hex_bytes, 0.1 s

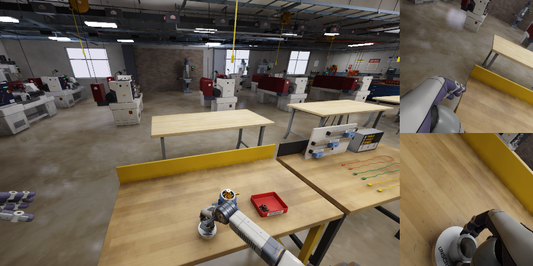R 39 738 520, 0 100 0, -55 0 84, 37, tips 15 20 124, 24 72 126, 6 72 125, -10 40 61, -21 39 55. L -440 330 285, 61 58 53, 72 -14 -68, 96, tips 15 12 123, 21 -106 124, 4 -106 125, -13 -107 122, -28 -104 102. Base. Camera 1643, 0 40 92, 100 0 0

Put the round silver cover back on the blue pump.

7E88046E177B7AE69DC7280181E7F48017F07F97F57F07FA800800800800800800800800800800800800000800800800800800800800800800800800800800800800800800800
